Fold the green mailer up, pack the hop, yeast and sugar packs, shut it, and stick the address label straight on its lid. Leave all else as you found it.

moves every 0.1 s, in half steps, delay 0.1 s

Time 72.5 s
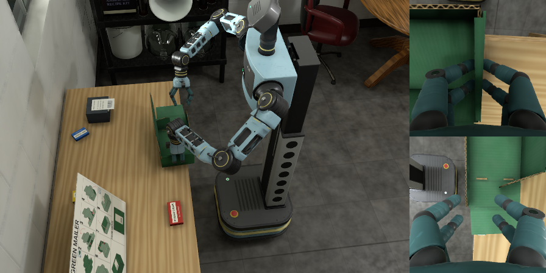C551 R472879617500590457402492482049t519467631i519533631m481533631r481467631e522812696 L471894540499600500515500401003t519511627i519491627m481491627r481510628e524826485

hold
hold
hold
R514510496500506502500t500499500 L506502498t500487494i500521488m500521487r500477487
R524522494500510502500t500497500i500503500m500503500r500497500 L506498498t500496498i500507496m500508496r500492496
R524544494500510500500 L504496500t500501500i500499500m500499500r500501500
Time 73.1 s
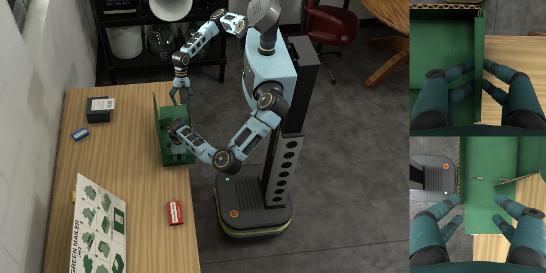C551 R472880617499590457402492483050t519467631i519533631m481533631r481467631e523812696 L471894540500600500513500401004t519511627i519491627m481491627r481511628e524826485

R514560494500508498500t500496500i500504500m500504500r500496500 L504498502
R504566496500504496500 L500506504t500502500i500498500m500498500r500502500
R500560498 L498516508t500501500i500500499m500499500r500500499
R500540498502500498500 L498524508t500509501i500491501m500490501r500508501
L498528508t500510502i500490502m500490502r500510502
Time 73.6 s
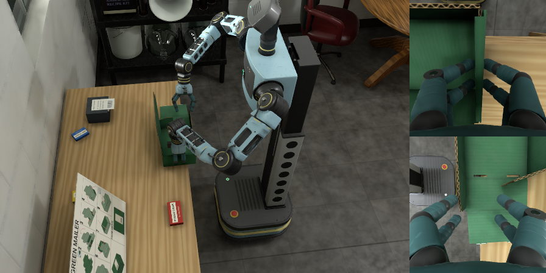C551 R474891616499590457401493487058t519463631i519537631m481537631r481463631e523817693 L471895540500600500513500401009t519514628i519488627m481488628r481514628e524827486

L500530508t500513502i500485503m500485502r500515502
R502502500500500500500 L500532508500498502500t500509502i500488503m500489502r500511502
L500536506t500506501m500492501
L500538502i500495501m500495501
L502528500
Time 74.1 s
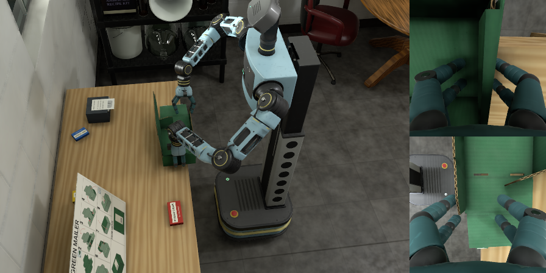C551 R474893616500590457401494487058t519463631i519537631m481537631r481463631e523818693 L471902542500600500514500401040t519529631i519472631m481472630r481529631e523829489

hold
L502514498500500500500i500497501m500497501r500501500
Li500496501
Li500495502m500496502
Lm500495502
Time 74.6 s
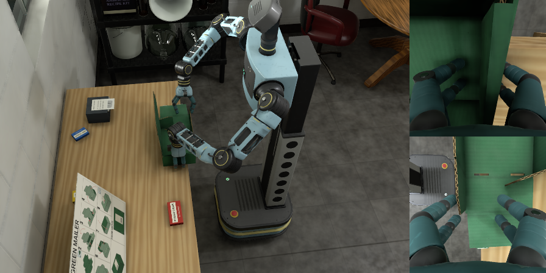C551 R474893616500590457401494487058t519463631i519537631m481537631r481463631e523818693 L471903542499600501514502401040t519529631i519473630m481473630r481530631e524829489

R484498494500500502500t500499500i500501500m500501500r500499500 Li500494502
R458498487500502504500 Li500493502m500494502
R441496473500502506500t500498500i500502500m500502500r500498500 Lm500493502
R441496461 Li500492502
R453498449t500498500i500503500m500503500r500497500 L502514498m500493502
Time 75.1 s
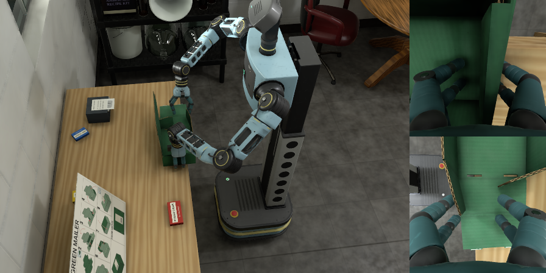C551 R468893614498590457401492488062t519460631i519538631m481538631r481462631e519821689 L471903542499600502514502401040t519529631i519473630m481472630r481530631e524829489

R469498441 Li500491502m500492502
R483502436498502504500t500496500i500505500m500505500r500495500 Li500491502
R495504436498502508500r500496500 Li500490502m500491502
R501510436498502512500t500493500i500506500m500505500r500495500 Li500490502
R501514438498504516500i500506500e489520470 Li500490502m500491502
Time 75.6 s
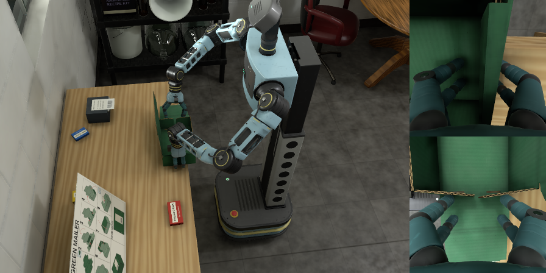C551 R463893602495590457401489488070t519456631i519542631m481543631r481457631e514826681 L471903542499600502514502401041t519529631i519472630m481472631r481530631e524829489

R497516438498504518500t500493500i500508500m500505500r500495500 Li500490502m500491502
R493516442498504518500i500507500 Li500489502m500490502
R493514454498504516500i500506500 Li500489502
R495510472 Li500489502
R506502490500500494500 Li500489502m500490502
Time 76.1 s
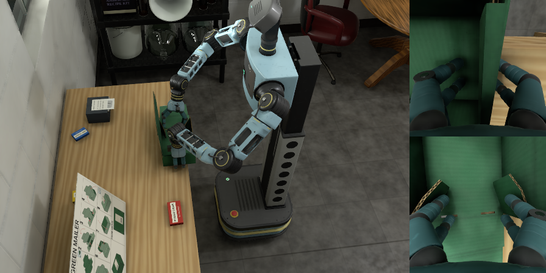C551 R462896591484589456403478491084t518449631i519549631m481548631r481452631e513830676 L471903542499600502514502401042t519529631i519471631m481471631r481530631e524829489

R520494502503494468500t500503501i500496501m500496501r500504501
R528488507505490454500t500508501i500488501m500489501r500511501
R526486508505490454500t500512501i500481500m500483500r500517500
R518488508503492468500t500510499i500484499 Li500489502
R504490514502496488500t500504499i500494499m500496499r500504499
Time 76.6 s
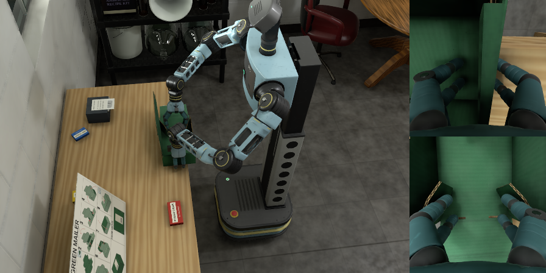C551 R466894591504591458401499487062t518459632i519537632m481536632r481464632e509829673 L471903542499600502514502401042t519529631i519471631m481470631r481530631e524829489

R493494534500500508500i500501500m500502500r500498500
R479494564496506524500t500495500i500508500m500508500r500492500 Li500489502
R478494586497508532500t500493500i500512500m500511500r500489500 Lm500490501
R482494596497508532500t500493500i500511500m500511500r500489500 Li500489502
R502498592503506530500m500507500r500493500
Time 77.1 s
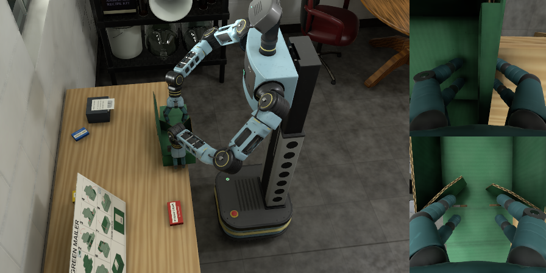C551 R464893601496590457401490489067t518457631i519541631m481541631r481459631e515825683 L471903542499600502514502401043t519529631i519470631m481470631r481530631e524829489

R524506580513506530500
R551518573525508532500 Li500488502
R579528571535510537500
R599534572541512543500
R611536572545512547500
